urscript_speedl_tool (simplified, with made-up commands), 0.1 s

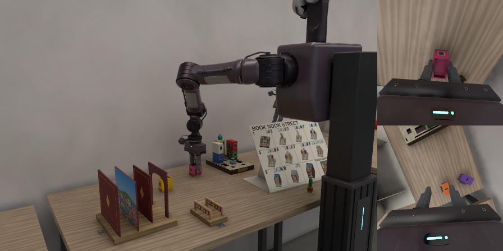R 486 320 1707, -30 95 -7, -22 0 98, 42. L 23 483 1447, 0 100 0, -64 0 77, 31. Base. Camera 532, 0 19 98, 100 2 0

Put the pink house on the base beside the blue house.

right: speedl(in_tool([0.000, 0.000, 0.000, 0.00, 0.00, 0.00]), a=5)
right: rq_move(157)
left: speedl(in_tool([-0.002, 0.002, -0.068, 0.00, 0.00, 0.00]), a=5)
left: rq_move(255)
set_base([0.000, 0.000, 0.00])
